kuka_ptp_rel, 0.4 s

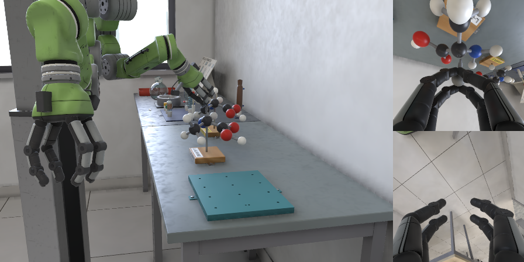R joints 75 -12 74 62 54 -140 -4, 204 -649 213, 7 -24 -97, 95 -27 14, 46, tips 18 -31 146, 18 31 147, -18 31 147, -18 -31 147. L joints -43 -56 86 82 3 -131 31, 404 128 206, 49 48 -73, -70 72 0, 0, tips 19 2 145, 18 -6 146, -18 -5 145, -18 5 146. Torso joints 741. Base. Camera 448 -1222 444, -6 97 -26, 100 6 0

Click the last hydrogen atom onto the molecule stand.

R: GRIP(45.6)
L: PTP_REL {A1 0.00, A2 1.69, A3 -2.54, A4 1.51, A5 0.42, A6 -0.82, A7 0.05}
